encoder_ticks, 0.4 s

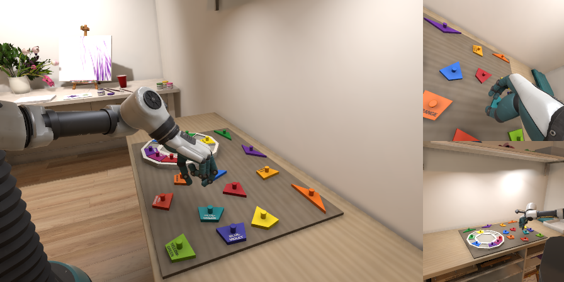R joints -11 59 90 24 -59 69, 380 -623 76, 0 0 -100, 57 -82 0, 22, tips 15 28 125, 24 65 125, 6 65 125, -10 40 66, -21 39 60. Torso joints 357. Base. Camera -28 -959 407, 75 53 -39, 56 -83 -3
1921,2717,3068,2316,1380,2831,22,15,28,125,24,65,125,6,65,125,-10,40,66,-21,39,60,357,0,0,2048

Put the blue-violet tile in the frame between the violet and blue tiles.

1914,2806,2838,2526,1576,2644,23,15,28,125,24,65,125,6,66,125,-10,40,66,-21,39,60,357,0,0,2048
